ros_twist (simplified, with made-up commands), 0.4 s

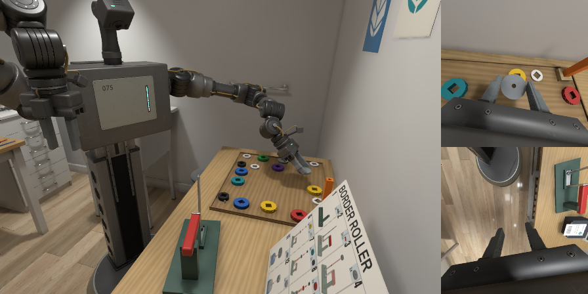R 360 -260 1153, 0 0 -100, 74 67 0, 45. L 600 480 917, 69 24 -68, 33 -94 0, 51. Camera 992 -359 1377, -66 63 -40, 69 73 1

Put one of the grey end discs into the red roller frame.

right_twist: {linear: {x: 0.000, y: 0.000, z: 0.000}, angular: {x: 0.00, y: 0.00, z: 0.00}}
right_gripper: {position: 0.045}
left_twist: {linear: {x: -0.052, y: -0.207, z: 0.088}, angular: {x: 0.00, y: -0.01, z: -0.39}}
left_gripper: {position: 0.041}
